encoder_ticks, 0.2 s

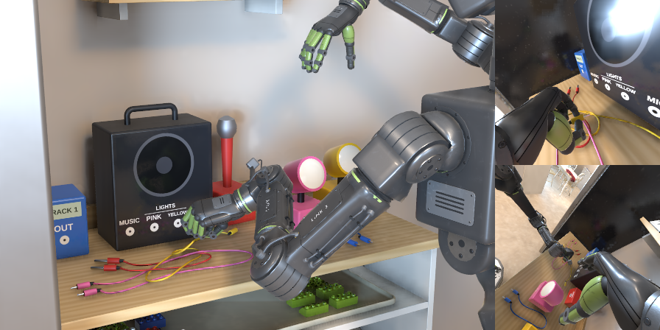R joints 112 17 -74 61 122 -87 -38, 496 1 412, 6 3 -100, -5 100 3, 96, tips 15 -12 123, 21 106 124, 4 106 126, -12 107 121, -28 104 102. L joints 30 32 -33 102 -16 -99 99, 556 338 49, 45 16 -88, -27 -91 -30, 1, tips 18 -34 107, 19 -54 109, 6 -46 62, -10 -44 55, -22 -42 50. Torso joints 459. Base. Camera -811 1146 627, 80 -55 -25, -57 -82 0
3325,2238,1208,2747,3439,1054,1612,96,15,-12,123,21,106,124,4,106,126,-12,107,121,-28,104,102,2385,2407,1669,3214,1862,922,3175,1,18,-34,107,19,-54,109,6,-46,62,-10,-44,55,-22,-42,50,459,0,0,2048

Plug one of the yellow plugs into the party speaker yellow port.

3326,2239,1208,2750,3439,1055,1614,96,15,-12,123,21,106,124,4,107,126,-12,107,121,-28,104,103,2450,2333,1643,3087,1815,906,3191,0,19,-51,96,24,-32,90,6,-45,63,-10,-43,55,-22,-42,50,460,0,0,2048
